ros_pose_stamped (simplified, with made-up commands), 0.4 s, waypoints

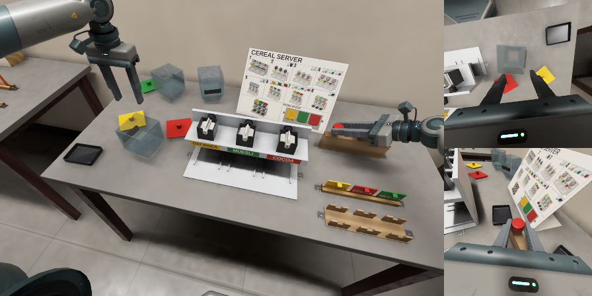R 790 -250 104, 43 75 -50, 87 -49 0, 35. L 620 450 233, 0 0 -100, -1 100 0, 66. Base. Camera 132 19 641, 64 16 -75, 24 -97 0
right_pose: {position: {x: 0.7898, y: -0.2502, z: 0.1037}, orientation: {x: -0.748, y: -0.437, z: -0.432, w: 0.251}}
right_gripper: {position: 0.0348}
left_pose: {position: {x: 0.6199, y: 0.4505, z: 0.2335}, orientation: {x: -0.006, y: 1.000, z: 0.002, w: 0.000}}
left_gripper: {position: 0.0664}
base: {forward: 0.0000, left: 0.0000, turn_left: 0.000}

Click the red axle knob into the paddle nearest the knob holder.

right_pose: {position: {x: 0.7899, y: -0.2503, z: 0.1286}, orientation: {x: -0.748, y: -0.437, z: -0.431, w: 0.252}}
right_gripper: {position: 0.0000}
left_pose: {position: {x: 0.6199, y: 0.4508, z: 0.2334}, orientation: {x: -0.006, y: 1.000, z: 0.001, w: 0.000}}
base: {forward: 0.0003, left: 0.0001, turn_left: 0.000}
